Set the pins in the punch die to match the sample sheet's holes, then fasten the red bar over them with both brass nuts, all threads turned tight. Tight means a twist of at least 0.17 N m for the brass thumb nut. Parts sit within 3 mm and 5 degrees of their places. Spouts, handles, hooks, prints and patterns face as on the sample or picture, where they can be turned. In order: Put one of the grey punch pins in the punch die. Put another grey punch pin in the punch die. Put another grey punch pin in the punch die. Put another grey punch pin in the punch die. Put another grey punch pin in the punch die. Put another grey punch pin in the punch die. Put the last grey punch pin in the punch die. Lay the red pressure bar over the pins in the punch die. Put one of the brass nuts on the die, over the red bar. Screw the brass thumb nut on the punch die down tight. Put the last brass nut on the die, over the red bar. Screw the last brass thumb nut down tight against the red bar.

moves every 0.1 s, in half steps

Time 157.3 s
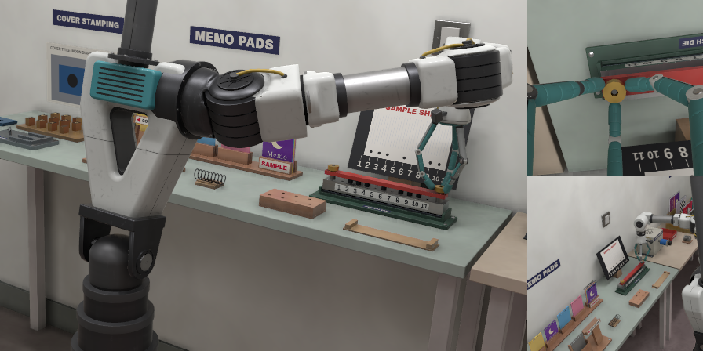C516 R604612641499600500451499587026t500480698i516510699m483509700e584538553

R496498499501352498500t500495501
R496498499498352499500t500497501i504502501e498484506
R496498499498352499500
R498496499501352498500
R496496499500352500500
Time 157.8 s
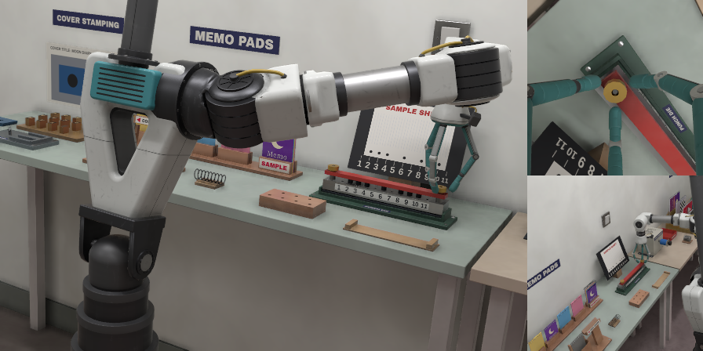C516 R604612641500600500400500502038t500475699i522513700m478513700e584537554

R498498499500350500500e501506503
R498498499500350500500
R497496501501350498500
R496496499501352498500
R496498499500352500500
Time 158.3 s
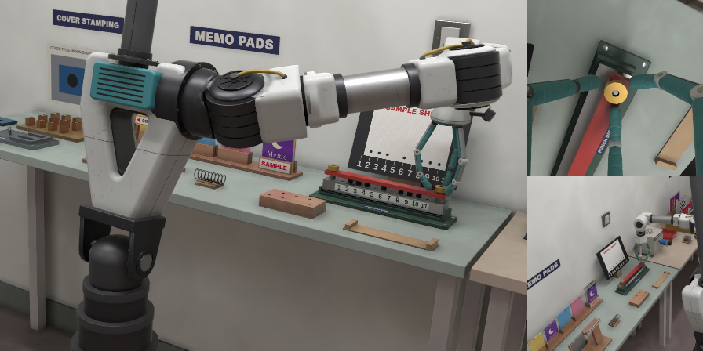C516 R604612641500600500449500414038t500475699i522513700m478513700e584538553

R496498499500352500500e502508505
R496498499500352500500
R498496499500352500500
R496496499500352500500
R498498499500352500500e501508503
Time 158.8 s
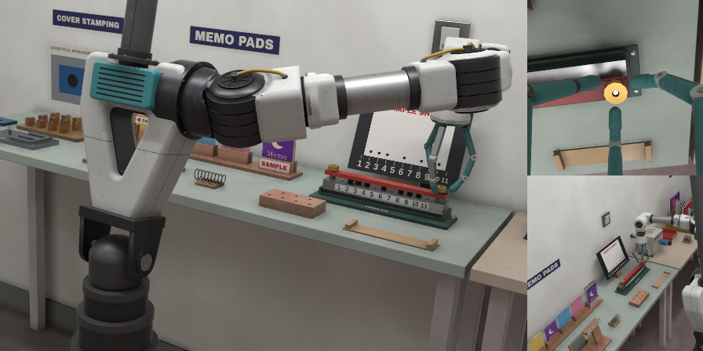C516 R604612641500600500548500412038t500475699i522513700m478513700e584540554

R496498499500352500500
R496496499500352500500
R496496499500352500500
R498498499500352500500e501506503
R498498499500352500500
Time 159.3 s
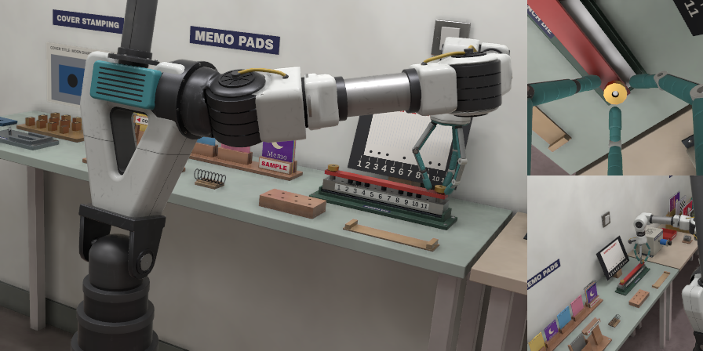C516 R604612641500600500600500497038t500475699i522513700m478513700e584541553

R498498499500352500500t500503500i497498500m503498500
R498496499500350500500t500505500i495497500m504497500
R498498499500366500500t500505500i495497500m504497500e501506503
R496496499500444500500t500505500i495497500m504498500
R496496499500534500500t500504500m505498500
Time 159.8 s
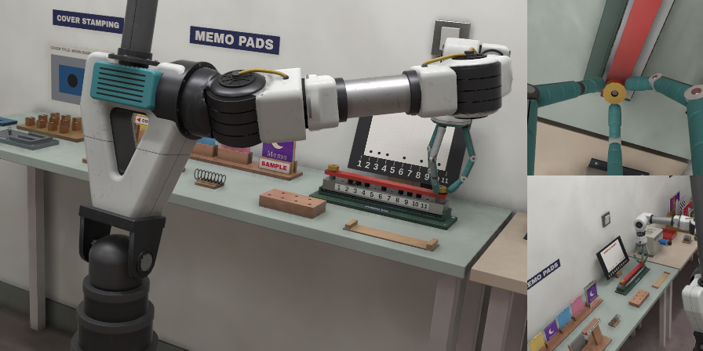C516 R604612641500600500562500578026t500481699i516510700m483510700e585542553

R496496499500604500500t500504499i494496498m505497498
R498498499500636500500t500508497i488493495m510494496e499498502
R498498499500646500500t500512496i483491493m514491494
R496496499500648500500t500513495i481490492m516489493
R496496499500648500500t500515494i478489491m519488492e499496502
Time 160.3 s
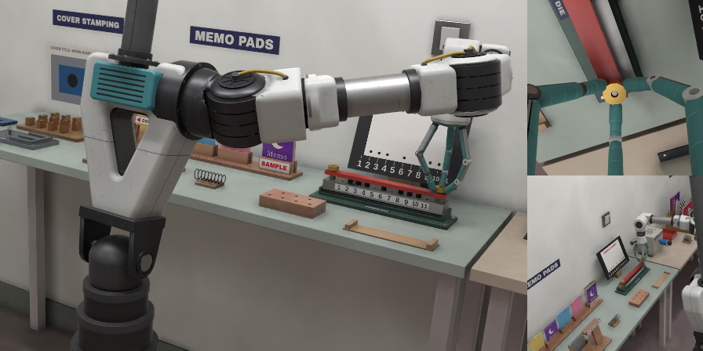C516 R604612641500600500600500504020t500484699i514508699m486509699e584541554

R496496499500648500500t500517494i476487490m521486491
R496496499500648500500t500518494i475486489m522485490
R496496499500650500500e499496502
R496496499500650500500
R496496501500648500500
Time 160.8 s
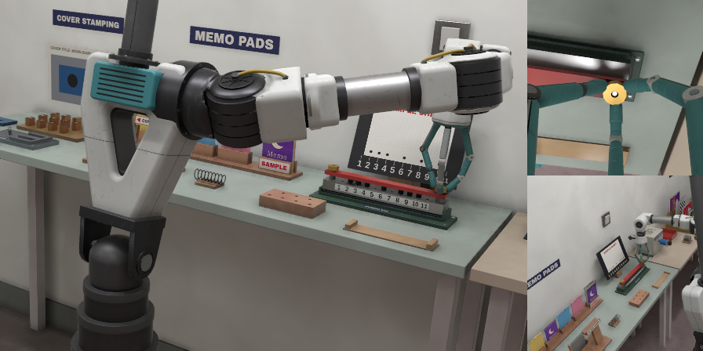C516 R604612641499600500554500416020t500484698i514509699m486509698e584540553

R496496501500648500500
R496496501500648500500e500494506
R496496501500648500500
R496496501500648500500
R496496501500648500500m521484490
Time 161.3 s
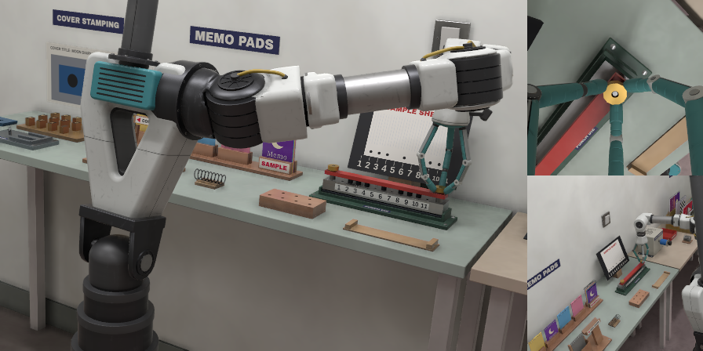C516 R604613641500600500455500411020t500484698i514509699m487509698e584539553

R496496501500650500500e500492506
R496496501500650500500
R496496501500648500500
R497496501500648500500
R497496501500648500500e500494506
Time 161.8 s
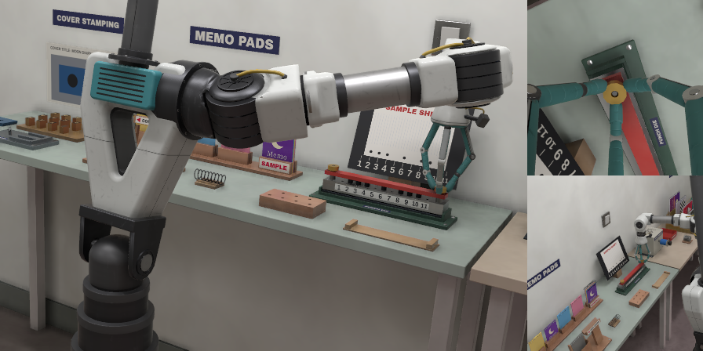C516 R604613641500600500400500494019t500484698i514508699m487509698e584537553

R497496501500648500500
R497496501500648500500m520483491
R497496501500648500500
R497496501500650500500
R498496499500650500500
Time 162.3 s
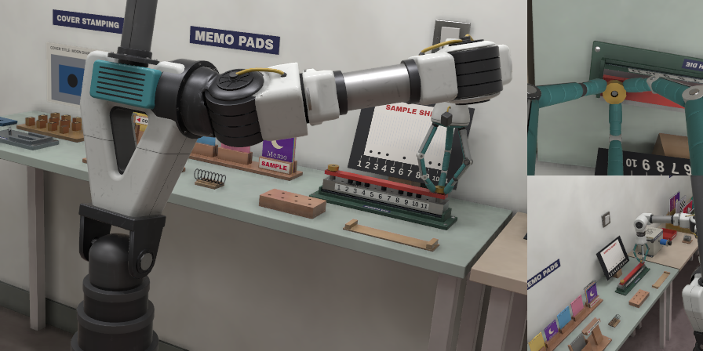C516 R604613641500600500445500583019t500483698i514508699m486508698e583536554

R498496499500642500500
R498496499500602500500
R498496499500558500500
Rt500512496i484490493m513488494
hold
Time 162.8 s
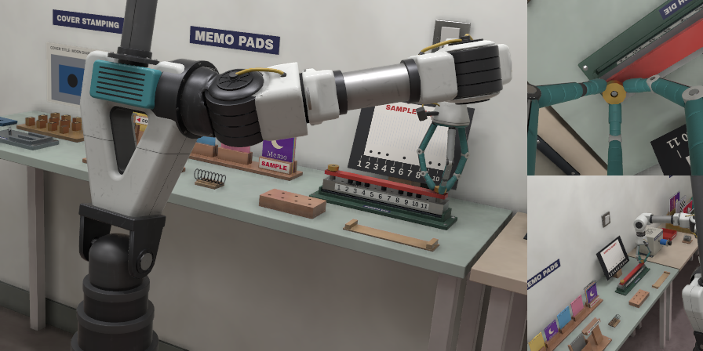C516 R604613641500600500508500600020t500483698i514508699m486508699e583536554

hold
Rm513489494
Rt500507498i492495497m507494497
R496494499t500501500i500500501m501500500
R496492499500474500500t500499500i501501500m499500500
R498494499500430500500t500498500i501501500m499500500
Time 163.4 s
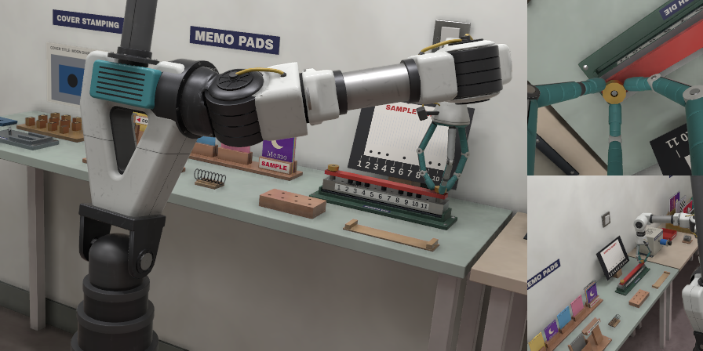C516 R604612641500600500502500600024t500481699i516509700m484509699e583536554

R498494499500388500500t500498500i501501499m498500500
R498496499500366500500t500498500i502501500m498501500e501498503
R496498499500356500500t500495500i505503500m495503500
R496498499501354498500m496503500
R496498499501352498500i504502500e504506501
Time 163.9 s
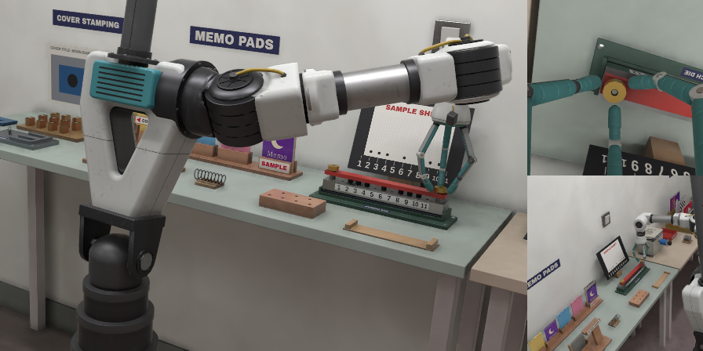C516 R604612641500600500420500560036t500475699i521512699m479511699e583536554

R498498499501354498500m499501500
R498498499500354500500
R496496499500354500500
R496496499500352500500e502508505
R496496499500352500500
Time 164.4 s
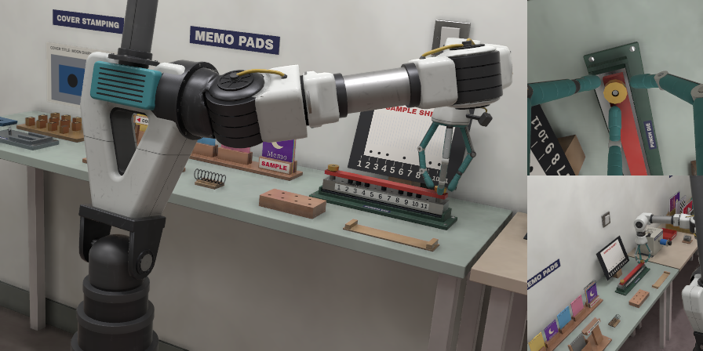C516 R604612641500600500407500463037t500475699i522513699m479512699e584538553

R496496499501352498500
R496498499501352498500
R498498499501354498500e502508501
R498498499500354500500
R497496501500354500500
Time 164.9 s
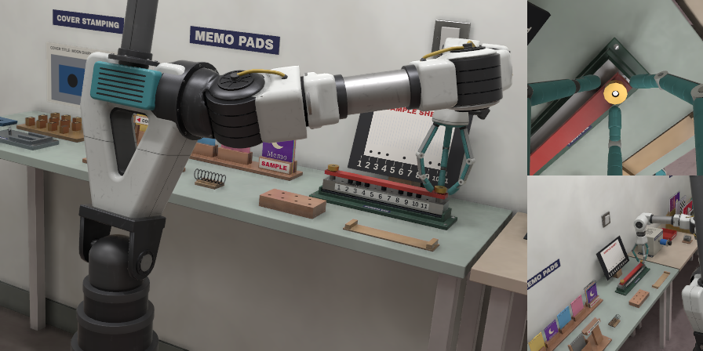C516 R604612641500600500485500401037t500475699i522513699m479512699e584539553

R496496499500352500500
R496498499500352500500e501508503
R496498499500352500500
R496498499500352500500
R496498499500354500500e501506503
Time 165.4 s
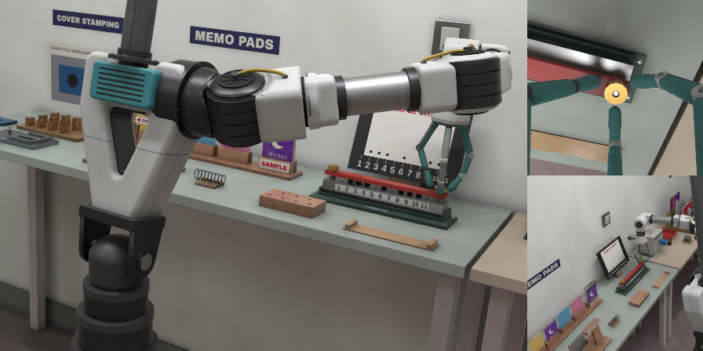C516 R604612641500600500577500437037t500475699i522513699m479512699e584540554

R498498499500354500500
R498496499500354500500
R496496499500352500500t500504500i495497500m504498500
R496498499500352500500t500510500i491495500m508496500e501508503
R498496499502402501500t500502500i495497499m504498499
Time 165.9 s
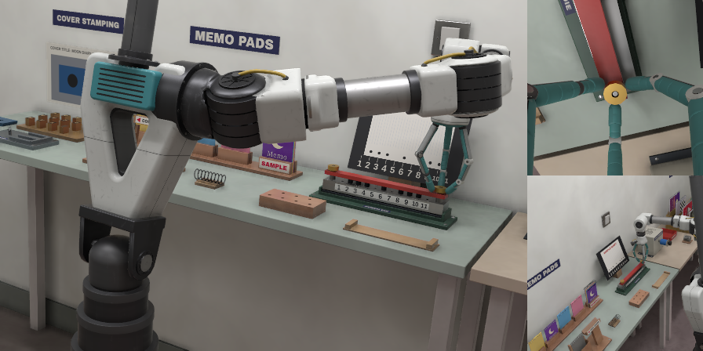C516 R604612641500600500594500534024t500481699i516509699m484509699e585541553

R498496499500490500500t500510497i486492495m514492495
R498498499500576500500t500518494i477486490m524487490
R496498501500626500500t500521493i473484488m529485488e499498502
R496496501501642498500t500516494i477488490m523488491
R497496501501646498500t500517494i475486489m524487490
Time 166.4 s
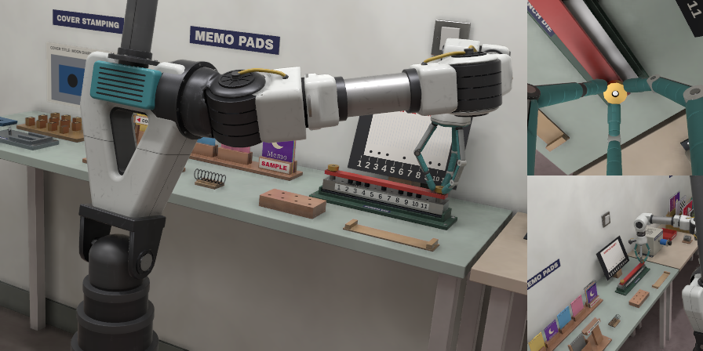C516 R604613641500600500598500479019t500484698i514508698m485507698e584541553

R497496501500648500500t500519493i472484487m527486488e499492504
R498496499500650500500t500520493m529485487
R498496499500650500500
R498496499500648500500m529486487
R498496499500648500500
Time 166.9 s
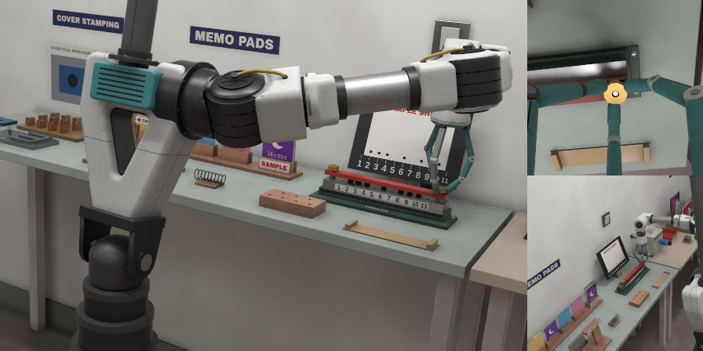C516 R604613641500600500531500405019t500484698i514509698m485507698e584540553

R498496499500648500500e499498502
R496496499500650500500
R496496499500650500500
R496496499500650500500e499494502
R496496499500648500500t500519493i471484486m529486487
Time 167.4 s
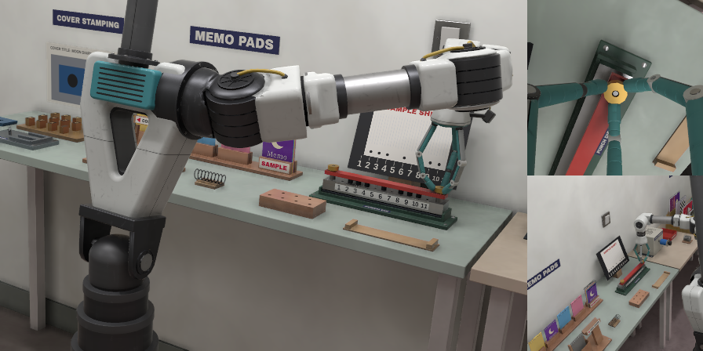C516 R604613641500600500433500426019t500484698i514508698m486507698e584539553

R496494499500648500500
R496494499500648500500e500492506
R496496499500648500500
R496494499500648500500
R496496499500624500500
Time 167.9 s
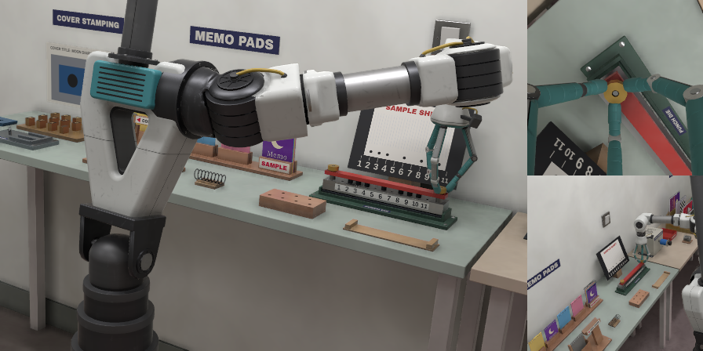C516 R604613641500600500402500520019t500484698i514508698m486508698e584537553

R496496499500580500500
hold
R496494499i470487487
hold
hold
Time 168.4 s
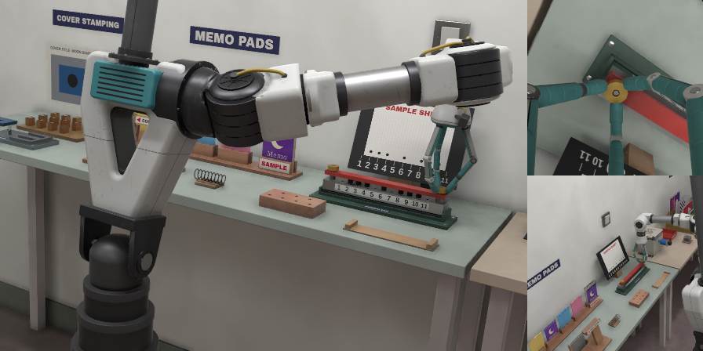C516 R604613641500600500410500543019t500484698i515507699m488509698e584537553

R494496498500544500500i468488486m526483487
R494496498500590500500
R494494498500626500500
R496494499500638500500
R496494501500642500500i466491486m525480487
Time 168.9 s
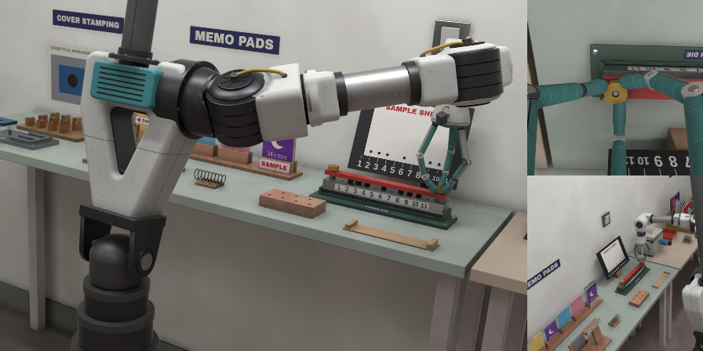C516 R604613641500600500456500590019t500485697i516502698m491513698e584537553

R496494501500634500500i465495486m523476487
R496494501500598500500i464500487m518472488
R496494501500556500500i463504487m516470488
Ri462506487m514468488
Rt501519493i462507486m514466487e495482502
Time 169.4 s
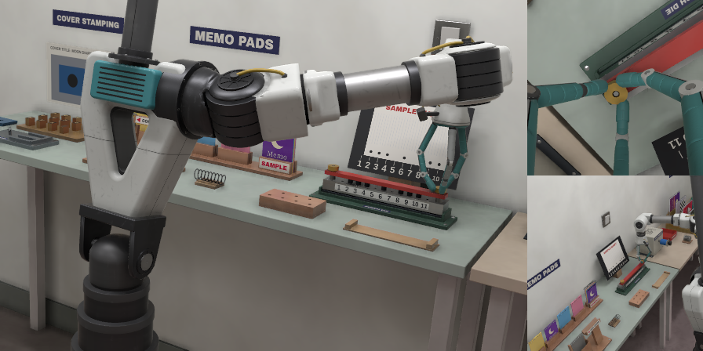C516 R604613641500600500507500600019t500485697i516499698m493515697e584537553

Rt501519494i461508487m514464487
Rt501519493m513463486
Rt501519493i462508486
Rt501519493i462508487
Rt501510497i481502494m509483494
R497492501t500501500i500500501m501500500
Rt500499500i501501500m499500500
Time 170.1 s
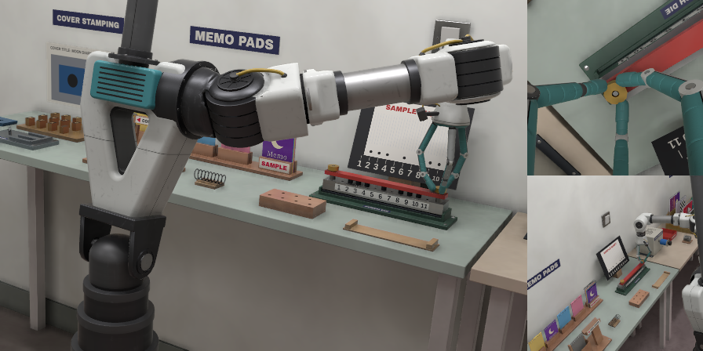C516 R604613641500600500507500600021t500483698i517498698m493515698e583536554

Rt500499500i500502500m498500500
Rt500499499i500503499m497500500e497488501
Rt500498500i501503500m497501500
R496488499t500494501i505509501m492500501
R496474499t500492501i504512501m491499501e496486501
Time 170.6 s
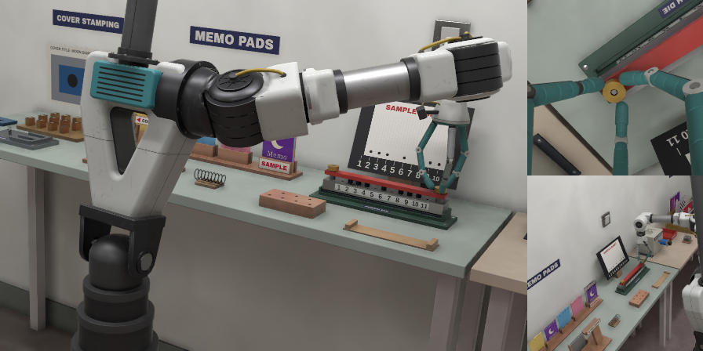C516 R604612641500600500508500600029t500478698i520503698m487516698e583535554

R493450491t500495501i502509501m492498501
R487422478t500500501m495498501
R473408456
R459412430i500501500
R454430420
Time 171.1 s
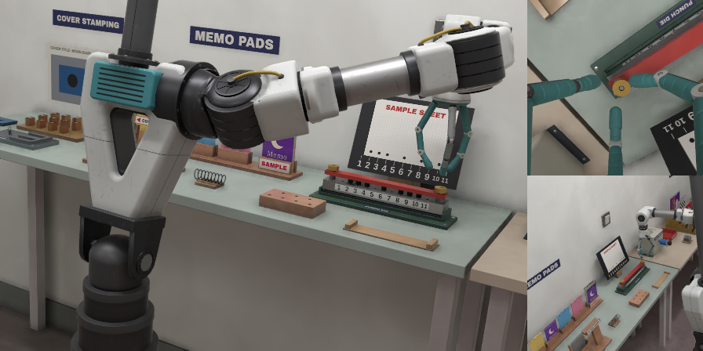C516 R601598636500600500508500600037t500475700i522512699m479513700e582530548

R457452429
R469470451
hold
hold
R495496496
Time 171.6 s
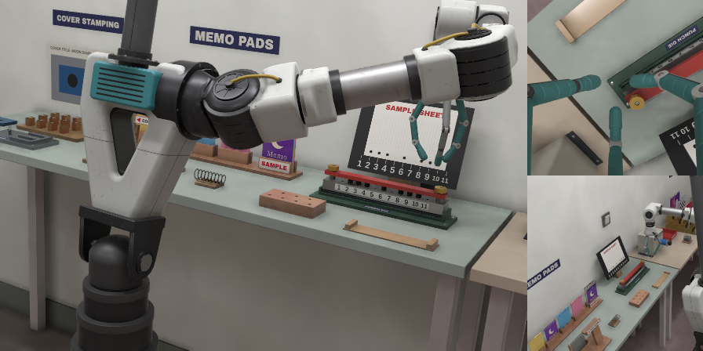C516 R595592626500600500508500600038t500475700i522512699m479513700e581531538

hold
hold
hold
hold
hold
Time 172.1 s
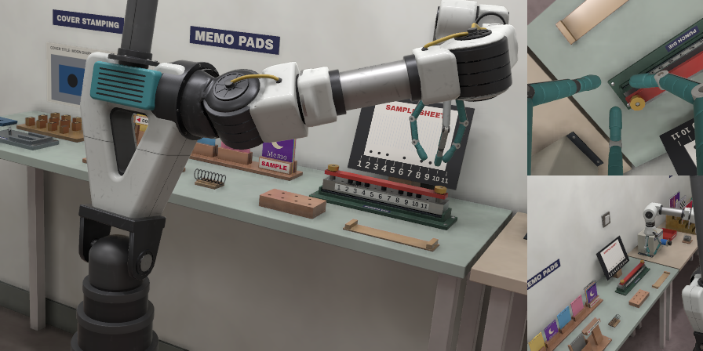C516 R595592626500600500508500600038t500475700i522512699m479513700e581531538

hold
hold
hold
hold
hold
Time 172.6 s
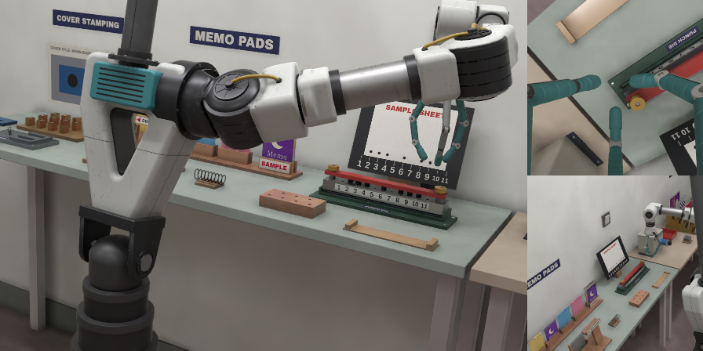C516 R595592626500600500508500600038t500475700i522512699m479513700e581531538

done
